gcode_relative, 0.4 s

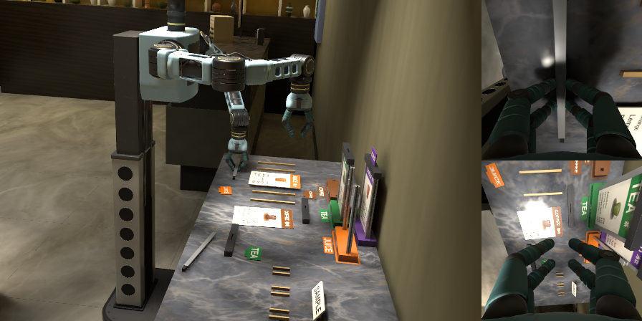R 506 -162 319, 4 0 -100, 100 -2 4, 20, tips 18 -18 131, 19 18 131, -19 18 131, -19 -18 131. L 264 264 14, 0 0 -100, 100 1 0, 7, tips 19 10 130, 19 -13 131, -19 -12 131, -19 11 131. Base. Camera 486 -1777 782, -10 94 -34, 99 12 5

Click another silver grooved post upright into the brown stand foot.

T1 G91 G1 X0.3 Y0.3 Z-0.1 A0.0 B0.0 C0.0 S19.6
T2 G91 G1 X-0.4 Y0.6 Z23.1 A0.0 B0.0 C0.0 S0.0
T2 M100 (thumb) 0.0 -0.1 1.0
